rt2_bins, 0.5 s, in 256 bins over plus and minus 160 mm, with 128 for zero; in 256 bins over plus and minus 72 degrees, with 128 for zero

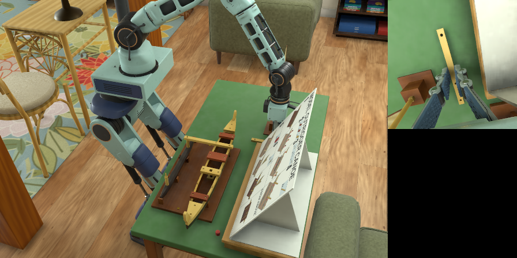R 570 -27 24, 0 0 -100, 2 -100 0, 12. Base. Camera 720 -1133 1001, -30 71 -64, 94 35 -6

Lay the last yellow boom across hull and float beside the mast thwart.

0 118 133 149 128 128 120 255 128 128 128
